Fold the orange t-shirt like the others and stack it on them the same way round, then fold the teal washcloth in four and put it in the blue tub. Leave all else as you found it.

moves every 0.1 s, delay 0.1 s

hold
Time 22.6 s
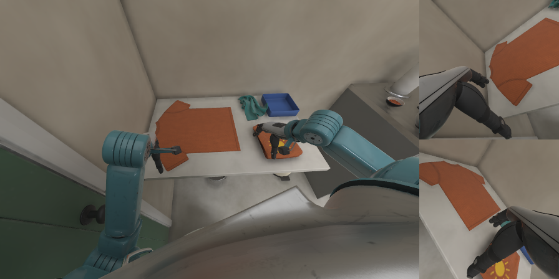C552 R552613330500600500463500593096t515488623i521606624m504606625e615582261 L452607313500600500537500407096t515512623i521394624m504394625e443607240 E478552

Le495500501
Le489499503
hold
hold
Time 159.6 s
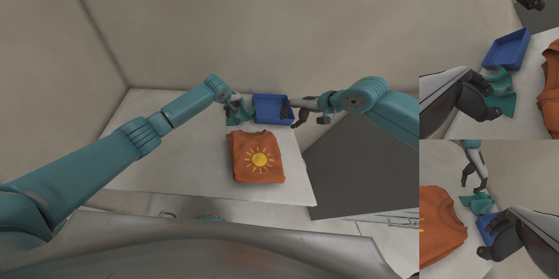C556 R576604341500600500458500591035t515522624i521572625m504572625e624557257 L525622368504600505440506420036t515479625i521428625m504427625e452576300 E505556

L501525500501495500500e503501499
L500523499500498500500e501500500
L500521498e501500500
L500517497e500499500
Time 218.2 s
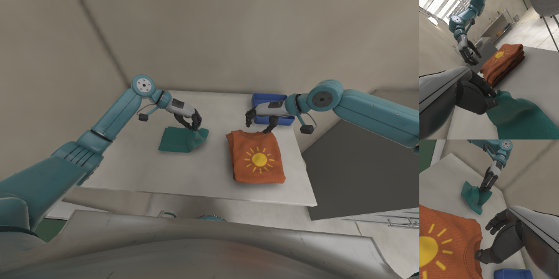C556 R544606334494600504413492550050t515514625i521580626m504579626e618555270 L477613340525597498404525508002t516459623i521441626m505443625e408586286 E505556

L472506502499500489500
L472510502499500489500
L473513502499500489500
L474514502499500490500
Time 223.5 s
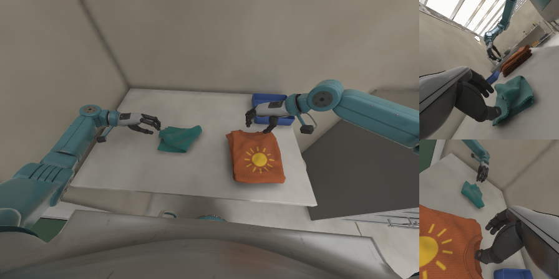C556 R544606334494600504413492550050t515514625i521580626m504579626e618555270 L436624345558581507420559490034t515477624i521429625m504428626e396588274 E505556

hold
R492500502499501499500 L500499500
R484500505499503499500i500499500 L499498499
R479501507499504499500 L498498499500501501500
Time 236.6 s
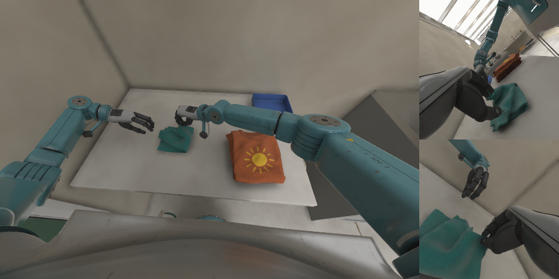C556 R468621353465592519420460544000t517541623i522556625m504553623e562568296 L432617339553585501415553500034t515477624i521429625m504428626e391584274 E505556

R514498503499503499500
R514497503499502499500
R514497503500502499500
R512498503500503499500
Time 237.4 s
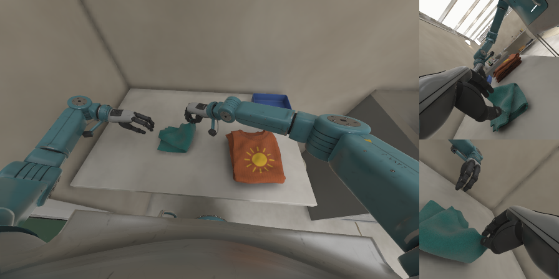C556 R478620356468593520422462549000t517541623i522556625m504553623e570568295 L432617339553585501415553500034t515477624i521429625m504428626e391584274 E505556

R500500500
hold
hold
L502500502498497502500
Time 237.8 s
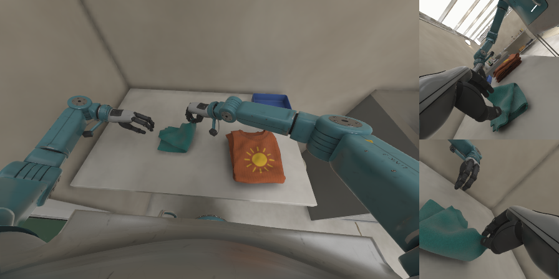C556 R478620356468593521422462550000t517541623i522556625m504553623e570568295 L432617339553585501415553500034t515477624i521429625m504428626e391584274 E505556

L504500504497494503500
L505500504497493504500
L505500504497492504500t500501500
L505499505496491504500
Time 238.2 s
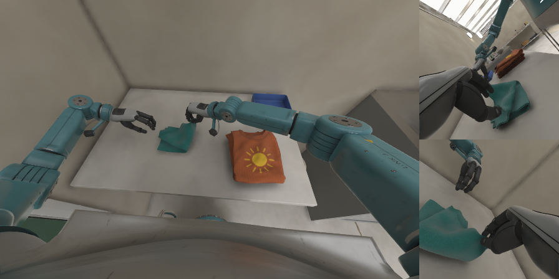C556 R478620356468593521422462550000t517541623i522556625m504553623e570568295 L433617341549587501413549491034t515477624i521429625m504428626e391584272 E505556

L506500506496491505500i500499500m500499500
L507500506496490506500
L507499506495489506500t501501500i500499500
L507499506495489506500
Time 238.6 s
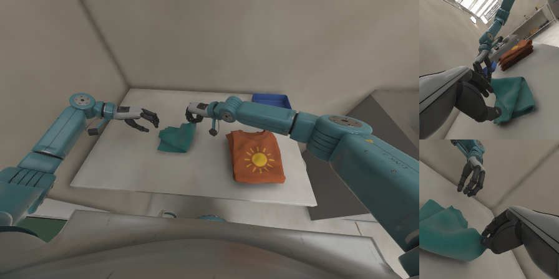C556 R478620356468593521422462550000t517541623i522556625m504553623e570568295 L436617343542591502412541476035t515478624i521428625m504428626e389584270 E505556

L508500507495488506500i500499500m500499500
L508500507495487506500t500501500
L508500507494487507500
L508500506494487507500t500501500
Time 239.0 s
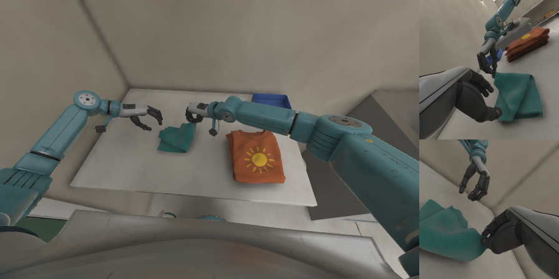C556 R478620356468593521422462550000t517541623i522556625m504553623e570568295 L439617347531595501416528455037t515479624i521427625m504427626e387583269 E505556

L509499506494486507500t500501500i500499500m500499500
L509499506494486507500
L509499506494485507500t500501500
L509500505494485506500
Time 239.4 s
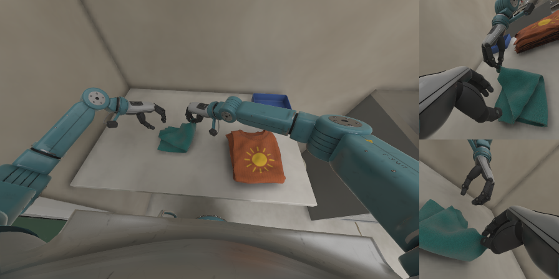C556 R478620356468593521422462550000t517541623i522556625m504553623e570568295 L442617349521598498425515436039t515480624i521426625m504426626e387582271 E505556

L509500504495484504500
L508500504495483501500e501500502
L507501504496482499500
L507502503497482498500
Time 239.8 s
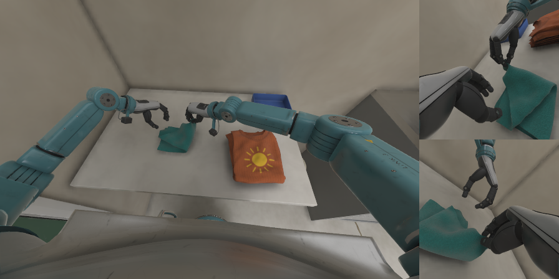C556 R478620356468593521422462550000t517541623i522556625m504553623e570568295 L445617351518598495440508421039t515480624i521426625m504426626e388582272 E505556

L508503503497482498500
L507503503497482498500
L507503503496483498500
L507504503496483498500
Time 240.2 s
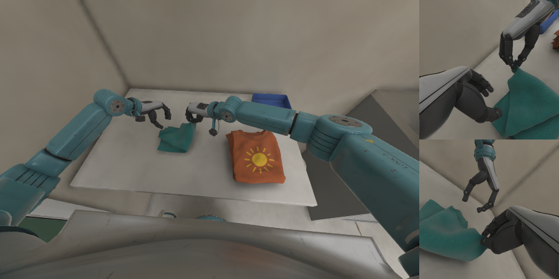C556 R478620356468593521422462550000t517541623i522556625m504553623e570568295 L448618352522597496463505407039t515480624i521426625m504426626e390585271 E505556

L507505502497483498500
L507505502497484499500
L506505502497484499500
L506505502497485499500
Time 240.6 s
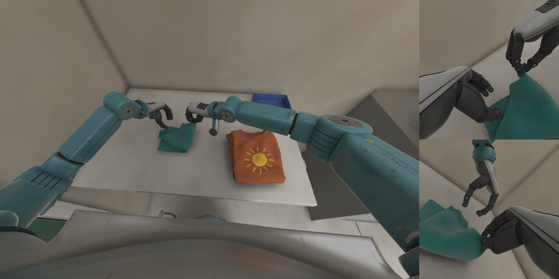C556 R478620356468593521422462550000t517541623i522556625m504553623e570568295 L451620353525597497486501401039t515480624i521426625m504426626e395589271 E505556

L506505501497486498500
L506505500498486498500
L505505500498487499500
L505505500497488499500
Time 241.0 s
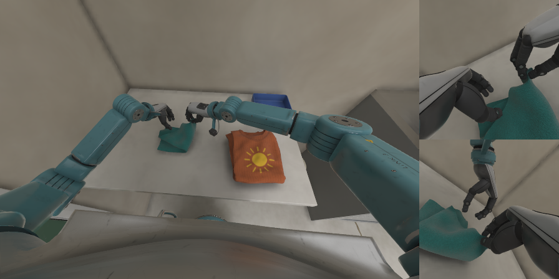C556 R478620356468593521422462550000t517541623i522556625m504553623e570568295 L454622353528596499508497400039t515480624i521426625m504426626e400593271 E505556

L504504501497488499500
L504504501498489499500
L504504500499490500500
L504504499499491500500
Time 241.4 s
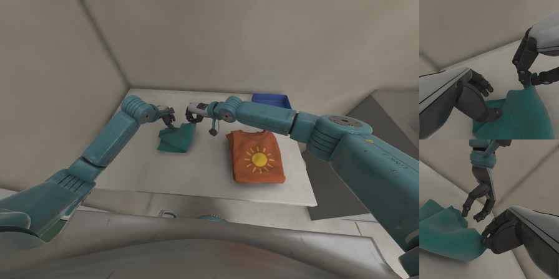C556 R478620356468593521422462550000t517541623i522556625m504553623e570568295 L456624354530595501524493403039t515480624i521426625m504426626e405595272 E505556

L503503499498493499500
L502502500499496499500
hold
hold
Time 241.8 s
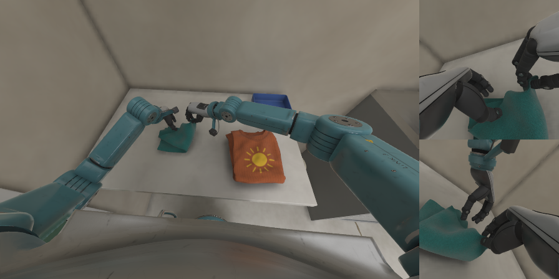C556 R478620356468593521422462550000t517541623i522556625m504553623e570568295 L457625354531595502533491406039t515480624i521426625m504426626e408597272 E505556

hold
L501502500
L502505499501500501500
L503509499
L503510499502500501500
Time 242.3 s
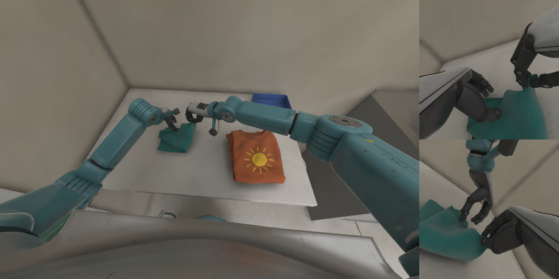C556 R478620356468593521422462550000t517541623i522556625m504553623e570568295 L457627354530595503533493406039t515480624i521426625m504426626e409598272 E505556

L504510499
L504510498502500500500
L503509499502500500500
L502507500502500501500t500498500i500502500m500502500
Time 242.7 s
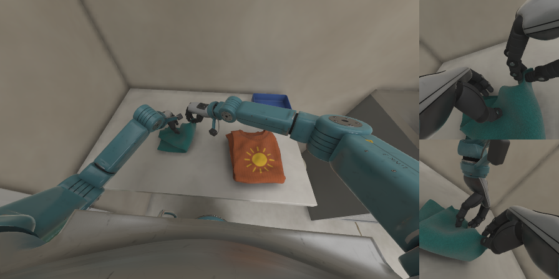C556 R478620356468593521422462550000t517541623i522556625m504553623e570568295 L459631353529595505533495406039t515480624i521426625m504426626e410599270 E505556

L502504499t500496500
L501502498t500498500m500503500
Lt500497500i500502500
L500500498t501490498i500507499m500504499
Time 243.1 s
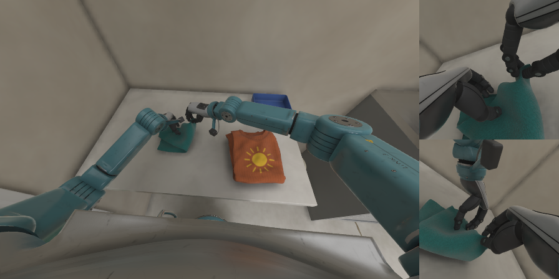C556 R478620356468593521422462550000t517541623i522556625m504553623e570568295 L460633353529596507533497406035t515478624i521428625m504428626e410600268 E505556

Lt501482495i499512497m500507497
L501500498t502476493i499516496m501509497
L501500498i499513496m501508498
L501500498t501489497i500508498m500506499
